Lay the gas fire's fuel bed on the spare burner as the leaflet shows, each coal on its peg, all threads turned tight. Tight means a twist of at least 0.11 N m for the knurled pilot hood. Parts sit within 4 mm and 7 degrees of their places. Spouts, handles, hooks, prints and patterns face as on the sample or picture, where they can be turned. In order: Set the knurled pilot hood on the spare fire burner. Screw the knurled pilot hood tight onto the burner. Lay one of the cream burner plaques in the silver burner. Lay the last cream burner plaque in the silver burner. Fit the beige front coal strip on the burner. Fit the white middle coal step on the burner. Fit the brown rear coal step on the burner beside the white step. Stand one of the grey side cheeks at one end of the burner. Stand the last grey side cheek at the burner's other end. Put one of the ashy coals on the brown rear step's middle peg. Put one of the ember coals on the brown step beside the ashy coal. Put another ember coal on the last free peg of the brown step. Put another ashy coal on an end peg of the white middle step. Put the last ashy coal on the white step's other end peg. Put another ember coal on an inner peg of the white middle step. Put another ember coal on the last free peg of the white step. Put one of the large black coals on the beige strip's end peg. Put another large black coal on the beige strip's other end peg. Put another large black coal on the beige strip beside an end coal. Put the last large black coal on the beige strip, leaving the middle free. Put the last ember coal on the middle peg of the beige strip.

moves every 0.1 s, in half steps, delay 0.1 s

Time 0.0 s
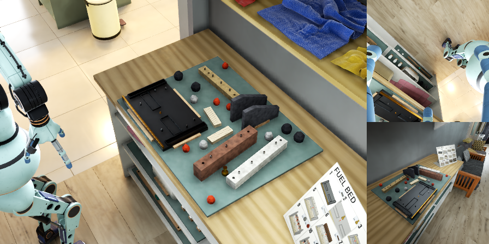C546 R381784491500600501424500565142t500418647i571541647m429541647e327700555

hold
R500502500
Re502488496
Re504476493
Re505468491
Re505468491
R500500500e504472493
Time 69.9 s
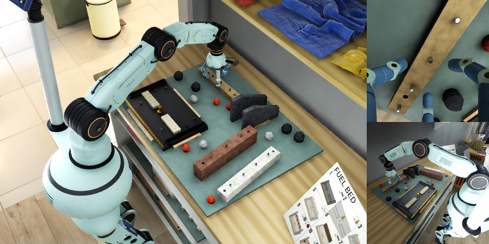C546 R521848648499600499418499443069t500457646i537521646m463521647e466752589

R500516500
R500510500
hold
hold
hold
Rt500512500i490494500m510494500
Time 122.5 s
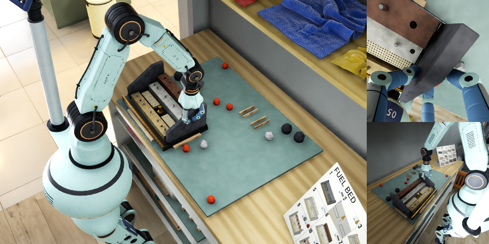C546 R491832571494600502553505416017t500479647i512508645m487508645e446701547

R495504497503500495500
R496502498
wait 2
Rt500508497i499496499m501496499
R500498500t500501500i499500500m501500500
Rt500498500i502501500m498501500
R500496500t500496500i504502500m496502500
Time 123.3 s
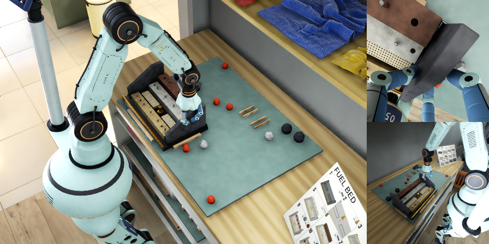C546 R490832571497600504553505416018t500478647i512508645m488508645e445700546

R500492500t500490499i512506500m488506500
R501486498t500483499i519509501m481509501
R501468498t500489499i515508501m485508501
R505450494t500495500i510505501m490505501
R522442475498498499500
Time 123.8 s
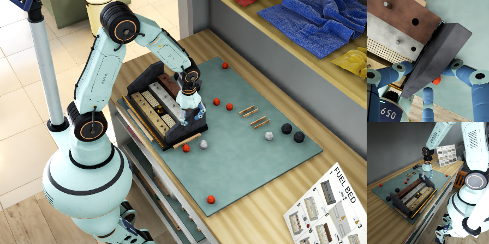C546 R490828571497600504554505416051t500463646i528516646m472516646e442698545

R539450455496496498500
R552484441496496498500
R558524440496496498500
R541562460496498498500
R519586480496498498500
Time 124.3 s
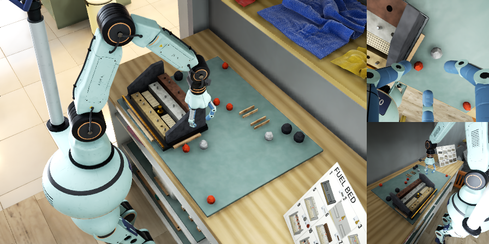C546 R501822559498600502556502417056t500464647i531518646m469518646e443697540

R505588494
R501578498
R500560500
R500546500
R499524502
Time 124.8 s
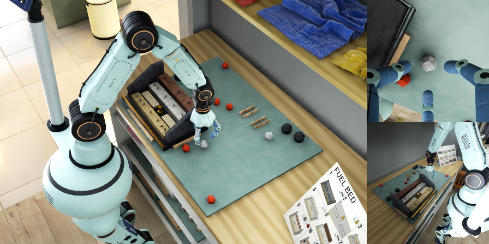C546 R504843556499600500557501418056t500464647i531518646m469518646e458707544

R499508502
hold
hold
R501516498t500505500i497498501m503498501
R501532498
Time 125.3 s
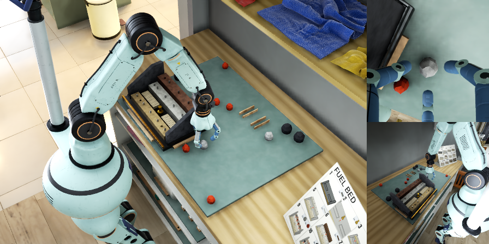C546 R504846556499600500557501418056t500464647i531518646m469518646e460709544

R500534500t500505500i496498500m504498500
R500524500t500505500i495497500m505497500
R500516500t500505500i495497500m505497500
R500510500t500505500
R500506500t500505500i495497500m505497500
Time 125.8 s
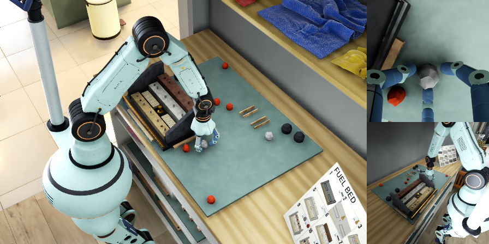C546 R504853556499600500557501418041t500472647i525515647m475514647e465713546

Rt500505500i495497500m505497500
Rt500505500i495497500m505497500
R500500500t500505500i495497500m505497500
R500502500t500502499i496498498m504498498
Rt500505497i492495496m508495496
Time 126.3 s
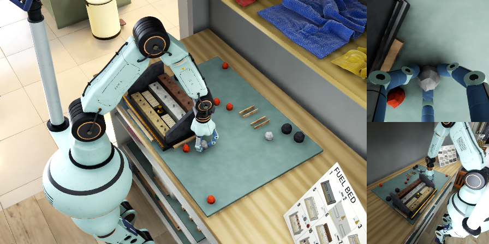C546 R504854556499600500557501418032t500477647i521512648m479512648e465714546

Rt500508496i488493494m512493494
R500496500
R500478500m511494495
R500454500i489495495m510494495
R500430500
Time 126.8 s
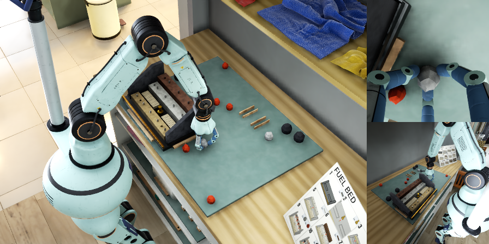C546 R504851556499600500557501418030t500477646i521511647m480511646e464712545

R498410499
R498400499
R499398502
R495404515497498501500
R487414534497496501500
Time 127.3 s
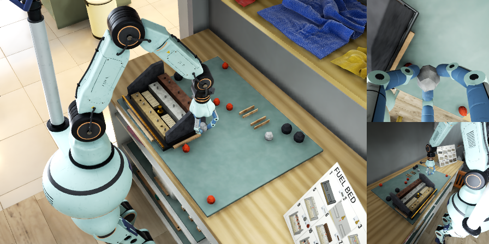C546 R503825556500600500557500418030t500477646i520511646m480511646e448700541

R475444562500494500500
R466468584502492501500
R463486595501492503500
R462496597500490500500
R462502597500490500500
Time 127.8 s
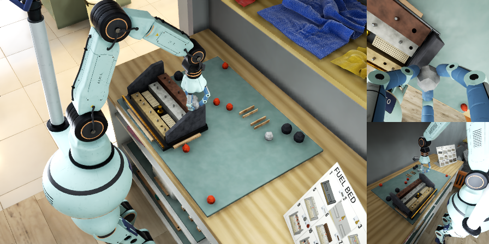C546 R495814576500600499562500422030t500477646i520511646m480511646e437696543

R460502596502490501500
R460502596502490501500
R462506597502490501500
R463514595502490501500
R464526587502492501500
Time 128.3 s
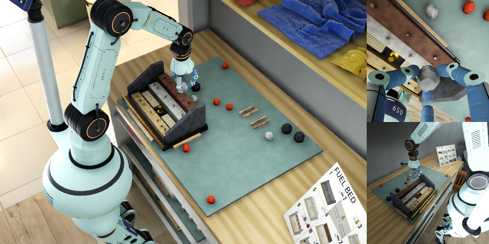C546 R484815603500600499570499428030t500477646i520511646m480511646e436698553

R474542565502494501500
R484554541502494501500
R493552519
R499540506
R500522500
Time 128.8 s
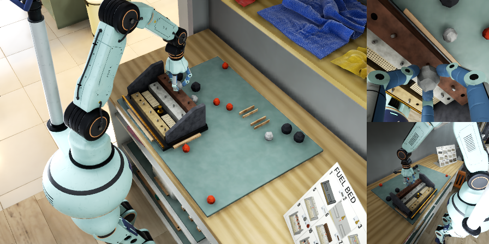C546 R479827616499600499573500432030t500477646i520511646m480511646e439704565

hold
hold
R501500498
hold
R500504500504500502500
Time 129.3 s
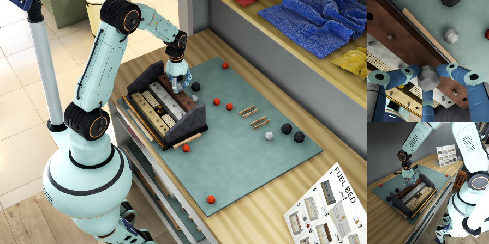C546 R479829616499600500573500432030t500477646i520511646m480511646e441705566

R500508500506500501500
R501514498
R500516500502500501500
R500516500
R500516500
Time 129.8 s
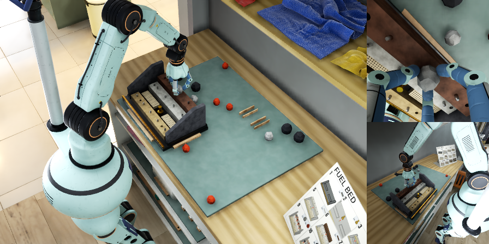C546 R479832616499600503573503432030t500477646i520511646m480511646e442706567

Rt500509497i489496496m509493496
hold
hold
Rt500506498i492496497m507495497
R500498500t500502499i497498499m503498499
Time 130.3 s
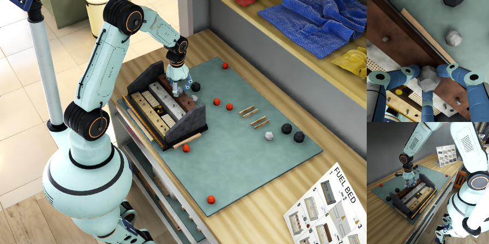C546 R479833615498600503573503432030t500478646i520512646m479511646e442707567

R500496500t500499500i501500500m499500500
R500490500t500497500i503501500m498501500
R500472500t500495500i504502500m496502500
R505454498t500490500i509505500m492505500
R533460501i507504500m493505500
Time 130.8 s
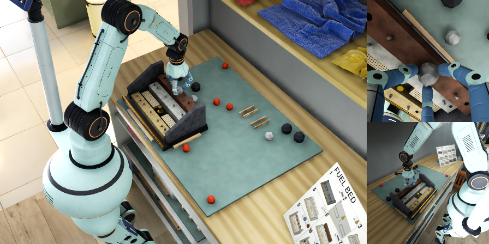C546 R479829615499600503573503432037t500473647i523513647m476513646e441706566

R565478504498498499500t500495500m496503500
R586498508
R594514510498498499500
R595526508498496499500
R593530507498496499500
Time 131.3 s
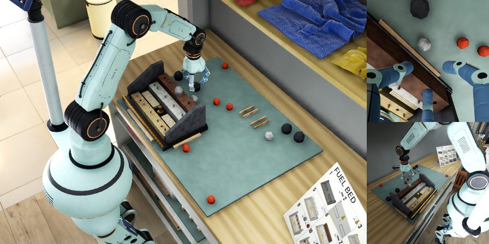C546 R499826617499600502574502433051t500467647i529517647m471516647e448710567

R586540508
R577552508499498497500
R555560506499498497500
R532560503499498497500
R515552501
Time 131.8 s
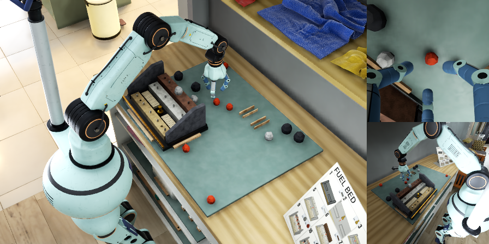C546 R519840619499600500576501435051t500467647i529517647m471516647e463726573

R504542500
R500524500
hold
R500500500500500500500
hold
hold
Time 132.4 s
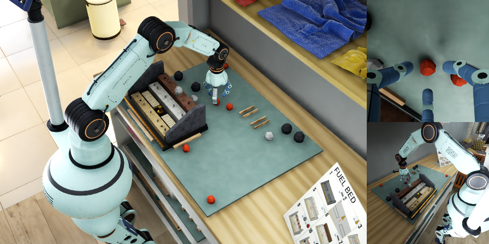C546 R520847619499600500576500435051t500467647i529517647m471516647e466732575

R499514502t500505500i495498500m504498500
R499528502
R500530500t500505500i495498500m504498500
R500522500t500505500i496497500m504498500
R500514500t500505500i496497500m504498500
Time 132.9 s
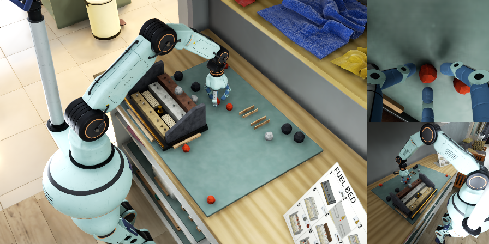C546 R520852619499600500576500435041t500472647i525515647m475514647e468735576

R498508499t500505500i496497500m504498500
R498504499t500505500i495497500m504498500
R500504500t500505500i495497500m504498500
Rt500505500i495497500m504498500
Rt500505500i495497500m504497500
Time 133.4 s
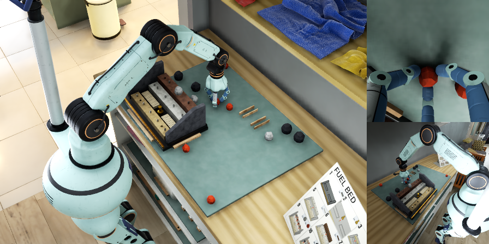C546 R520854619499600500576500435028t500479647i519511647m480512647e468736576

Rt500502499i497498499m503498499
Rt500505497i493496496m507496496
Rt500508495i489493493m511494494
R500498500t500509496
R498478499
R496454495
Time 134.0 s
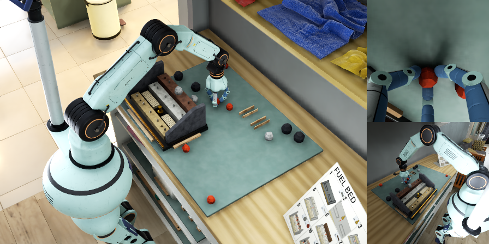C546 R520854619499600500576500435024t500481646i517510646m482510646e468736576

R480432486
R462422474500502500500i490494495
R444424465500504500500
R431434456
R423446449499504502500
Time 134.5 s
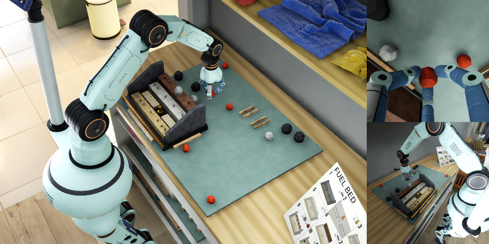C546 R512837614500600500575500434024t500481646i517510646m482510646e459720570

R422458447
R427468449499502502500
R435478456499502502500
R458500472
R480518487
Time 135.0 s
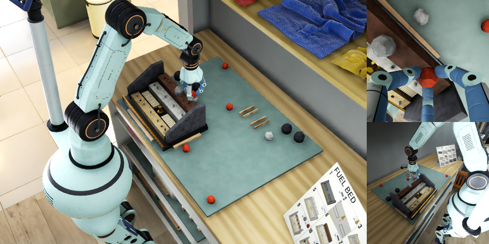C546 R492826600500600501573500432024t500481646i517510646m482510646e444704558

R493518496
hold
hold
hold
R500506500
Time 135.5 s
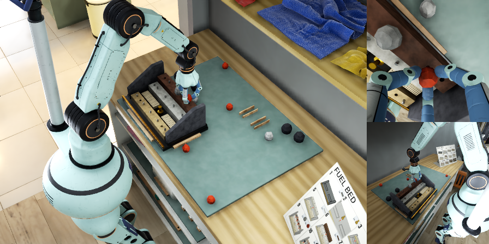C546 R490829599499600500573501432024t500481646i517510646m482510646e444703558

R500512500503500499500
R500514500
R500516500
R500516500
R500516500
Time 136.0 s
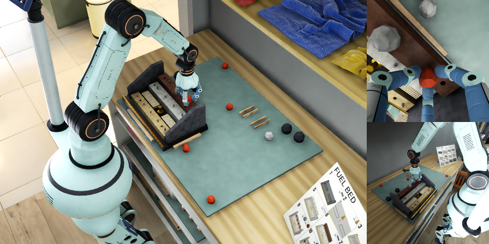C546 R489832599500600501573501432024t500481646i517510646m482510646e445705559

R500510500
hold
hold
Rt500506498i493495497m507496497
R500498500t500502499i497498499m503499499
R500496500t500499500i501501500m499501500
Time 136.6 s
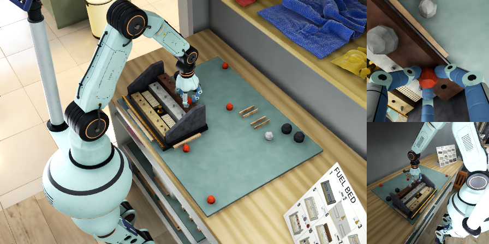C546 R489834599500600501573501432024t500481646i517510646m482510646e446705560

R500490500t500497500i503502500m497502500
R500470500t500495500i504502500m496502500
R506454501t500486500i511506500m489506500
R536462509t500489500i509505500m492505500
R568482517
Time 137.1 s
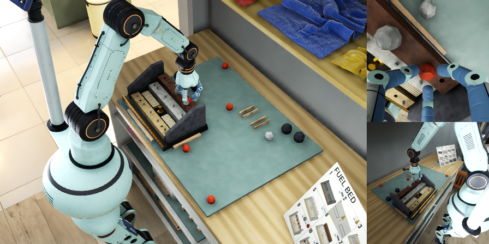C546 R490828599500600501573501432036t500474646i522513646m477513646e444703558

R587502522499498502500m498501500
R595516526
R595526526498498499500
R595530526499498497500
R590538526499496497500
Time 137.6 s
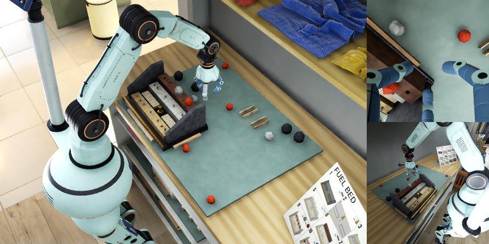C546 R512828605498600500574501433051t500467646i529517646m471516646e457714563

R581546521
R563554517501498498500
R545556514501498498500
R527552509
R512542504
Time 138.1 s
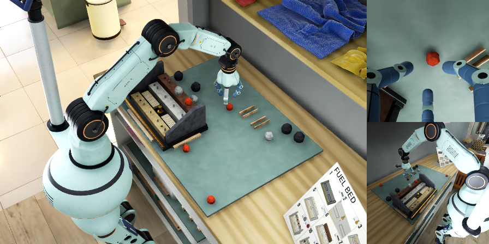C546 R532841610499600500576501435051t500467646i529517646m471516646e471733569

R504524500
hold
R500500500
hold
R500502500t500504500i496498500m503498500
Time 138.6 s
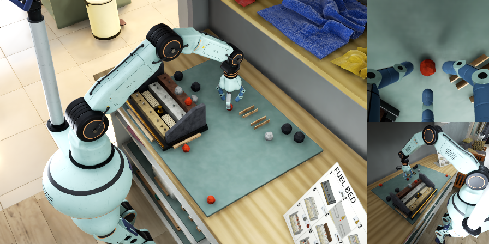C546 R534847610499600500576500435051t500467646i529517646m471516646e473737570

R500514500
R500528500t500504500
R500530500t500504500i496498500m503498500
R500524500t500504500i496498500m503498500
R500514500t500504500i496498500
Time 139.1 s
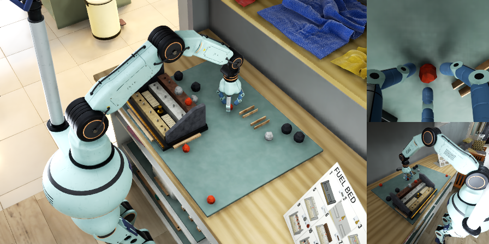C546 R534853610499600500576500435041t500472646i525514646m475514646e474739571

R500506500t500504500i496498500m503499500
R500504500t500504500i496498500m503499500
Rt500504500i496498500m503499500
R500502500t500504500i496498500m503498500
Rt500499500i501500500m503498500
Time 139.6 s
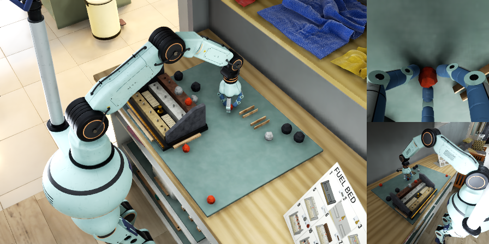C546 R534854610500600500576500435031t500478646i519512647m479513646e475741572

R498502499t500501500i500499500m499500500
Rt500504499i495496498m503498499
Rt500508497i490494496m507496497
R500496500t500506497i492495496
R500478500t500506498i492495497m508496497
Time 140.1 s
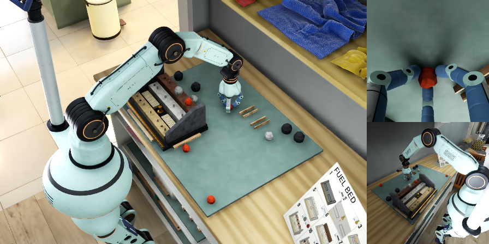C546 R534854610500600500576500435027t500479646i518511646m480511646e475741572

R497454501500498500500
R481432506500496500500i493495497
R460422513500494500500t500506498
R437430522500494500500
R418444528499492502500
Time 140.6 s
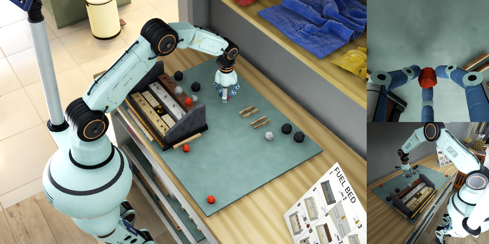C546 R528839612500600500578500437027t500479646i518511646m480511646e469731570

R408460531499490502500t500507497i492494496m508496497
R404468534500490500500t500508497i491494496m509496497
R401472535500490500500t500507497i492494496m508496497
R402476533499492502500i491494496m509496496
R402478533499492502500i492494497m508496497
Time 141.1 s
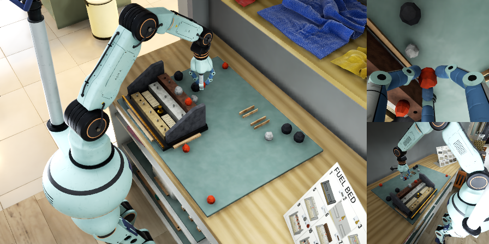C546 R502829621501600500583500445027t500479646i517511646m480511646e453716571

R401478535499490502500t500507497i491494496m509496496
R402478533499490502500t500508497i490493495m510495496
R405482532501492503500
R416492529501494503500t500507498i492494496m508496497
R432506524499496502500t500506498i493495497m507497497
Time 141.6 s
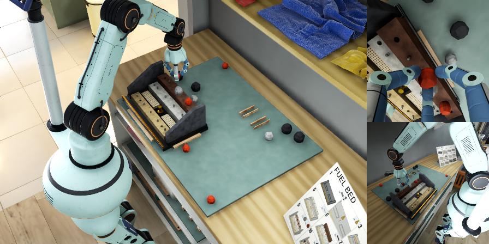C546 R475823630500600500587500451026t500480646i517511646m480511646e439708572

R464524513t500505498i494495497
R489534503
R500524500
hold
hold
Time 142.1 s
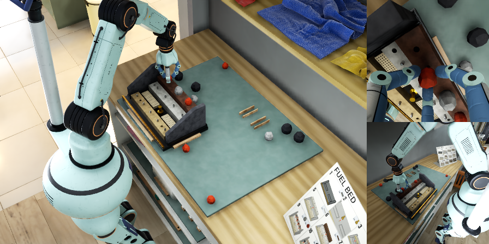C546 R468829632499600499588500453027t500479646i518511646m480511646e437709575

hold
R503504504501500503500
R503510504500500504500
R501514503
R500516500
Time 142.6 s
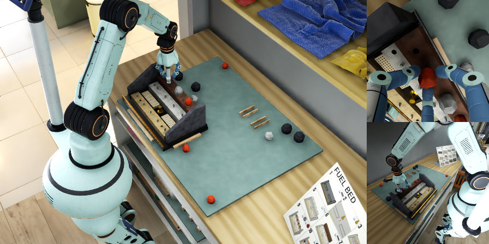C546 R469830633498600499588502452027t500479646i518511646m480511646e438710576

R500518500
R500516500
R500510500
hold
R500500500m505498498
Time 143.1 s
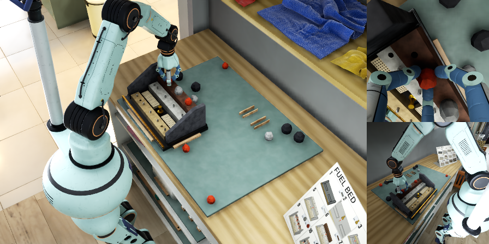C546 R469834633497600499588502453025t500480646i517510646m481511645e439712577

hold
Rt500504498i496497498m504498499
Rt500501500i498499500m501499500
R500498500t500499500i501501500m499500500
R500494500t500497500i503502500m497501500
R500488500t500495500i505502500m496503500
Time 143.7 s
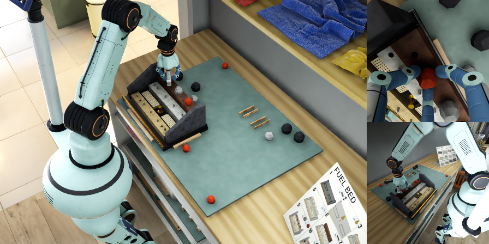C546 R469833633497600499588502453027t500479646i518511646m480511646e439712577

R502472501t500484500i514507500m487508500
R507456499498498499500t500486500i512506500m490506500
R529454497491498495500t500490500i509505500m492504501
R556460495485498490500
R575486493482496486500
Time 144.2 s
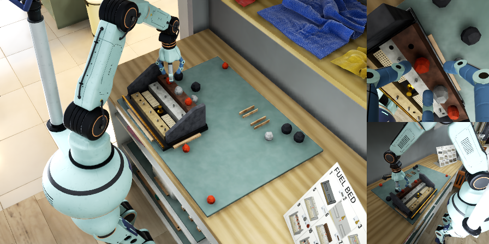C546 R473824633500600495589498454056t500463646i531518646m469518646e438709575

R581516490480496483500
R570546486480496483500
R551566483483496485500
R531570484489496490500
R516564486494498495500
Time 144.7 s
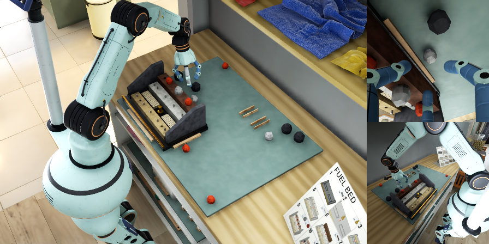C546 R491833629513597479589479459057t500463647i531518646m468518647e445719582

R509552487
R505540489
R503522495
hold
hold
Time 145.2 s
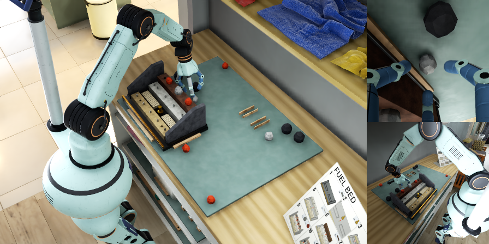C546 R493844626515596477589477460057t500463647i531518646m468518647e449725586

hold
R501510498t500505500i496498500m505498500
R502520496
R505528496t500505500i496498500m505498500
R505532494t500505500i496498500m505497500
R506530492t500505500i496498500m504497500
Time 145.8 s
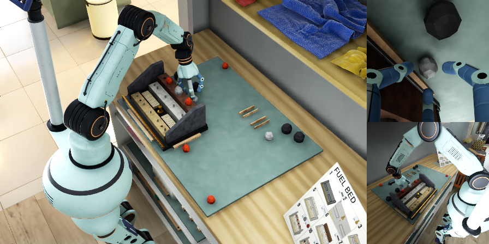C546 R494848625515596477589477460048t500468646i528516646m473516647e450727587

R506526492t500505500i496498500m504497500
R503516495t500505500i496498500m505497500
R501508498t500505500i496498500m505497500
Rt500505500i496498500m505497500
Rt500505500i496497500m505497500
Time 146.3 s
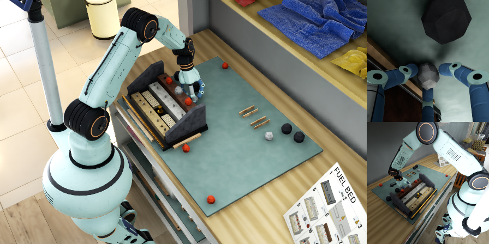C546 R495853624515596477589477460034t500475646i523514646m479512647e452730588

Rt500499500i499499500m500500499
Rt500503498i496497498m505497497
Rt500506497i492495496m509494495
R500498500t500508497i491495496m511493495
R500478500t500506498i493497497m508495497
